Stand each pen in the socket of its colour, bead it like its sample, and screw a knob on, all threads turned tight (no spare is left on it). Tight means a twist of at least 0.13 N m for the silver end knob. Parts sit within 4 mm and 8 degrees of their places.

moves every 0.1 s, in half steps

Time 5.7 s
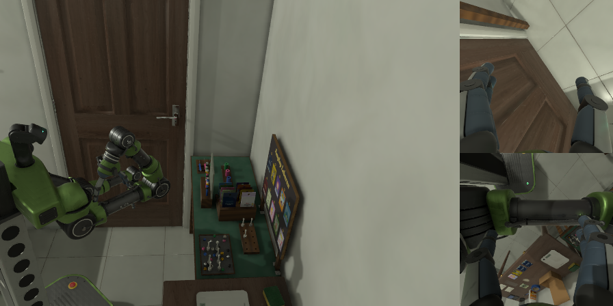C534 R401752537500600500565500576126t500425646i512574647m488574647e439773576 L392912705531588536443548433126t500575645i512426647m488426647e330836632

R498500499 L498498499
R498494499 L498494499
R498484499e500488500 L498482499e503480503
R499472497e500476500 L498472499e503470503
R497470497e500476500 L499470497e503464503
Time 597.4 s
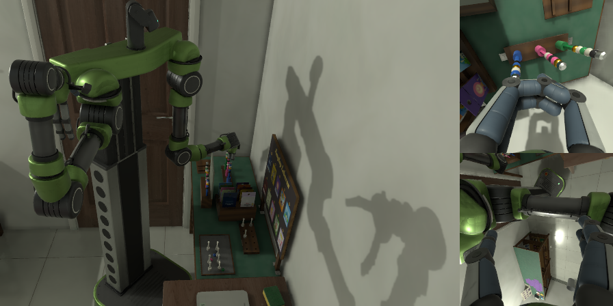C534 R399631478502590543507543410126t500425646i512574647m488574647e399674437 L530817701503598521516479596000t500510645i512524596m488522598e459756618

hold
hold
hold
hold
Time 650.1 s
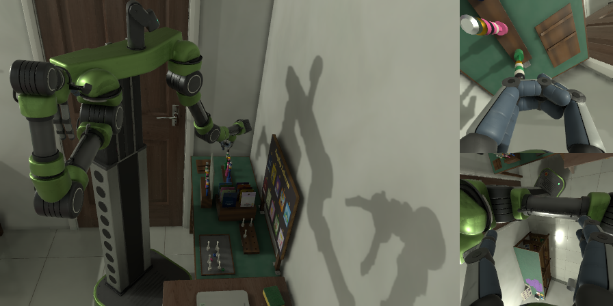C534 R400631478502590543507543410126t500425646i512574647m488574647e399674437 L520822732482598509410480538000t500510646i512524594m488523595e494744658

L491512490499450502500
L494514493
L495514496
L493516495
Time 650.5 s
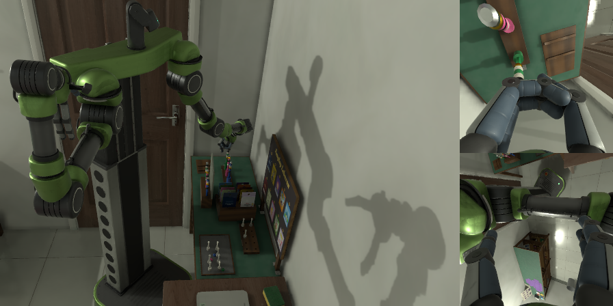C534 R400631478502590543507543410126t500425646i512574647m488574647e399674437 L519824730479598505404479518000t500510646i512524594m488523595e497740663

L490518493
L484524491
L483530488
L485536489497500501500
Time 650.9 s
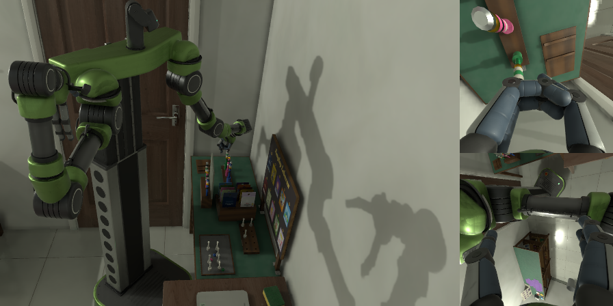C534 R399631477502590543507543410126t500425646i512574647m488574647e399674437 L518825730481598505404480517000t500510646i512524593m488524595e497741663

L487540490
L490542493497508503500
L492542503498546506500
L496542515499590506500
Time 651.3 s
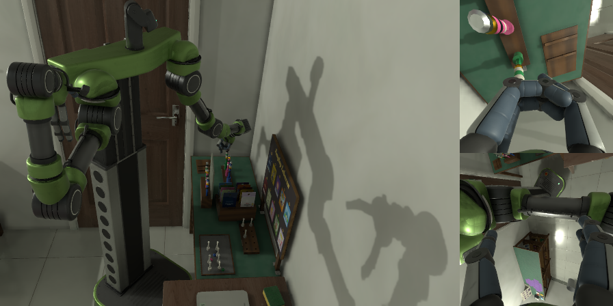C534 R399631477502590543507543410126t500425646i512574647m488574647e400674437 L518825730483598506404482522000t500511646i512524593m488525593e495742662

L502540520499628506500
L510540522501646509500
L517540521502652510500
L522540516505652509500
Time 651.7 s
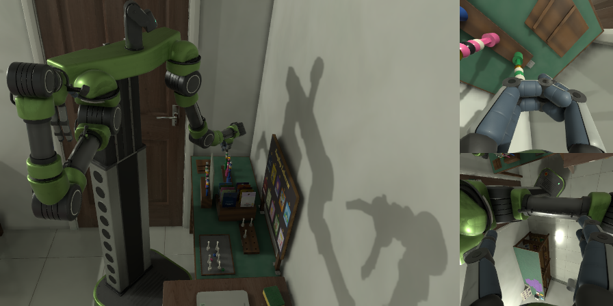C534 R399631476502590543507543410126t500425646i512574647m488574647e400674437 L520825734492598515441483579000t500511646i512524592m488525592e485750648

L522540509506640507500
L521540502506624507500
L518540499507606505500
L511540500507576503500
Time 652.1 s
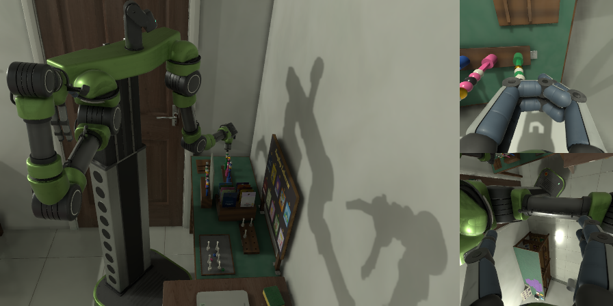C534 R399631477502590543507543410126t500425646i512574647m488574647e400674437 L525825736503598517507482598000t500511646i512524593m488526592e477754641

L502538501
L496532500506508502500
L491524501506482502500
L493516501504470502500
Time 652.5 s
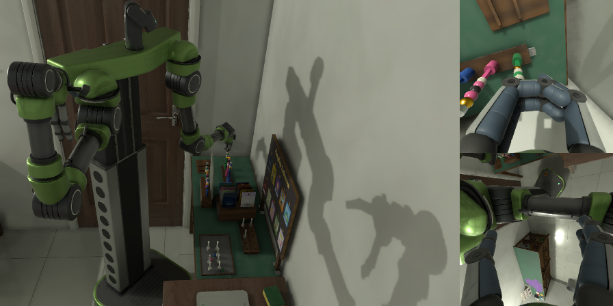C534 R399631477502590543507543410126t500425646i512574647m488574647e400674437 L526825736505598518521481596000t500511646i512523593m488525592e475754640

L494510499504468500500
L496508498504476500500
L498506495
L500502496
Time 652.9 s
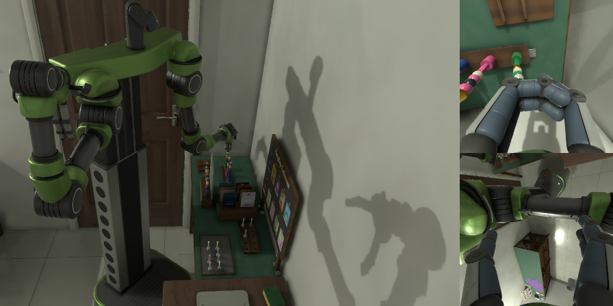C534 R399631478502590543507543410126t500425646i512574647m488574647e400674437 L526825736502598520507480598000t500511646i512523594m488524593e476754639

L501494498
L500480500
L499464502
L499450502
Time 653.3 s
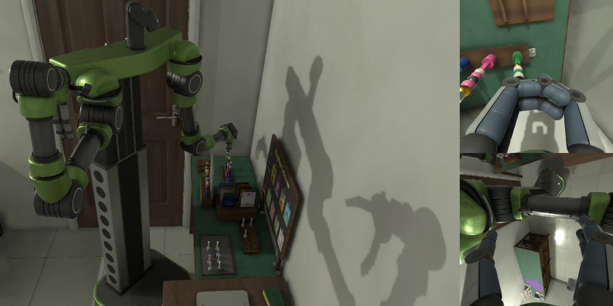C534 R400631478502590543507543410126t500425646i512574647m488574647e399674437 L526823736502598520506480598000t500510646i512523594m488523594e475754638

L497446501
L498458499
hold
hold
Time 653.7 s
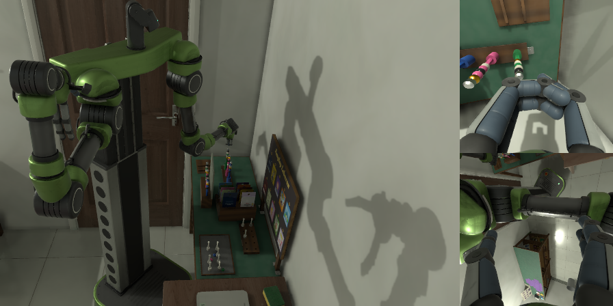C534 R399631478502590543507543410126t500425646i512574647m488574647e399674437 L526815735502598521506479598000t500510646i512523594m488523595e475755637

hold
hold
L496504505500484500500
L492508508499464502500
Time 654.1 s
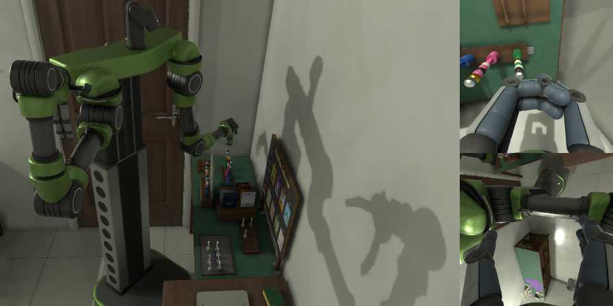C534 R399631478502590543507543410126t500425646i512574647m488574647e399674437 L526815736501598521503479598000t500510646i512523594m488523595e475755637

L485516504499432502500
L480520500499404502500
L476524494500382500500
L475524492502374501500
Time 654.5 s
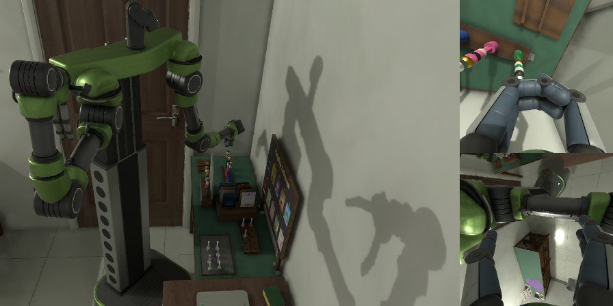C534 R399631478502590543507543410126t500425646i512574647m488574647e399674437 L523819735491598517455481587000t500510646i512523594m488523595e481752643

L477524488502370501500
L480522485501372503500
L483516484499392502500
L488512486499418502500
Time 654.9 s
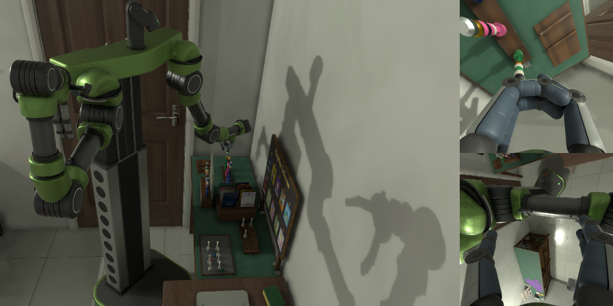C534 R400631478502590543507543410126t500425646i512574647m488574647e399674437 L520822732482598509412480542000t500510646i512523594m488523595e492746656

L491512490499450502500
L496514494
L495516496
L493518495
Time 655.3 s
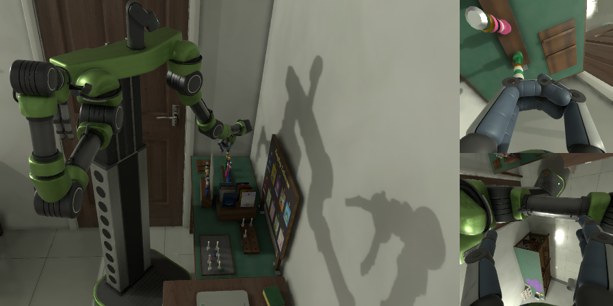C534 R400631478502590543507543410126t500425646i512574647m488574647e399674437 L519825731480598506406479528000t500510646i512523594m488523595e496742661

L492518492
L490524489
L488530488
L487536490
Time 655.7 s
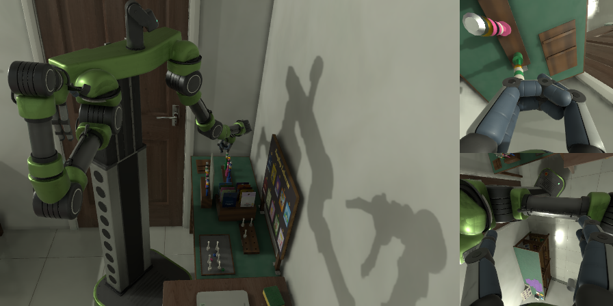C534 R399631477502590543507543410126t500425646i512574647m488574647e399674437 L519825730481598507406480527000t500510646i512524593m488524595e495742661

L489540491
L491542492
L490544493498508506500
L491544496498520506500
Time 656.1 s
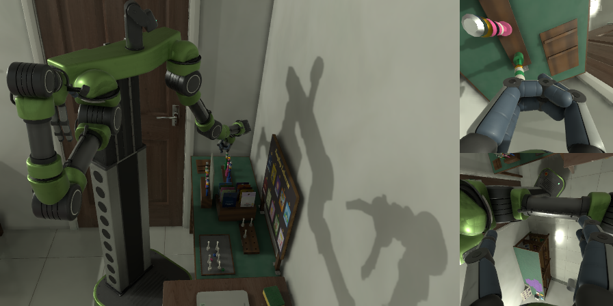C534 R399631477502590543507543410126t500425646i512574647m488574647e400674437 L519825730483598507406482529000t500511646i512524592m488525593e495742661

L491544501498538506500
L492544503499556508500
L495544507499568508500
L498542506501572509500
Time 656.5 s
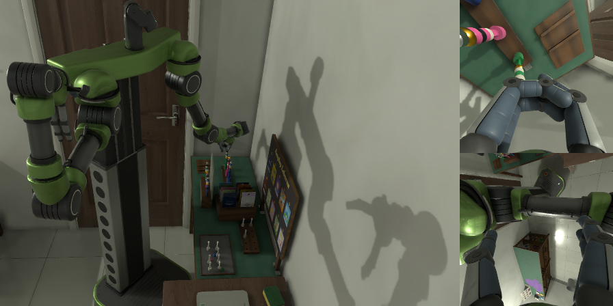C534 R399631477502590543507543410126t500425646i512574647m488574647e400674437 L519825732486598511417482554000t500511646i512524592m488525593e491746655

L499542506501574509500
L501542507501574509500
L501542507503576508500
L502542505503576508500
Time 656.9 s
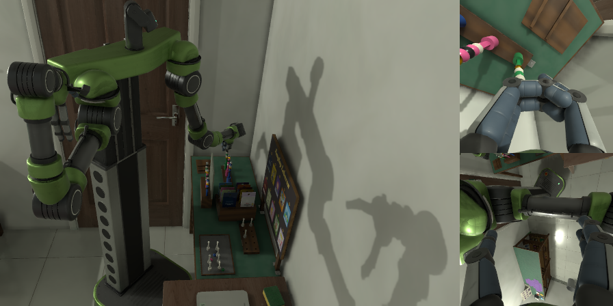C534 R399631477502590543507543410126t500425646i512574647m488574647e400674437 L521825734491598516445482581000t500511646i512524592m488525592e485750649

L504542502504576506500
L506544502504574506500
L506544501504574506500
L506544501504574506500
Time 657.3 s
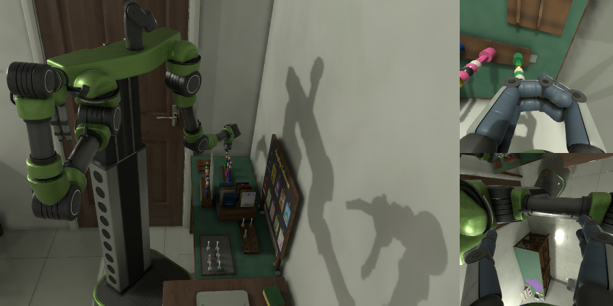C534 R399631477502590543507543410126t500425646i512574647m488574647e400674437 L523825735498598519481481596000t500511646i512524592m488525592e480753643

L507544499502576505500
L508544497503572503500
L505544498506562502500
L501542498506544502500
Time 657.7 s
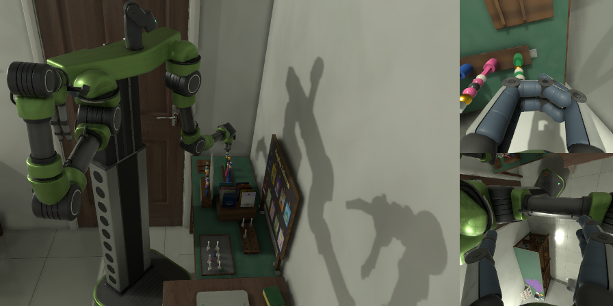C534 R399631477502590543507543410126t500425646i512574647m488574647e400674437 L526825736504598518514481597000t500511646i512524592m488525592e476754640

L492538499506518502500
L485534500504492502500
L482528501504474502500
L484522502504464502500
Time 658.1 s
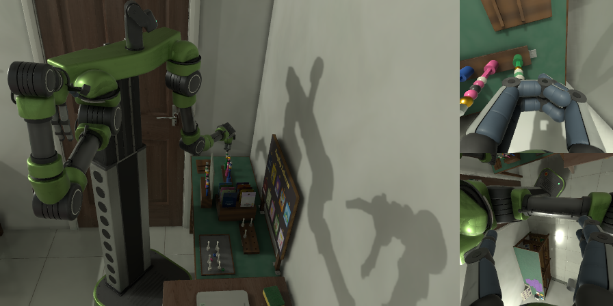C534 R399631477502590543507543410126t500425646i512574647m488574647e400674437 L525825736503598519515481597000t500511646i512524593m488525592e475754639

L486514503504460502500
L488508502504462500500
L491508501504472500500
L497508497
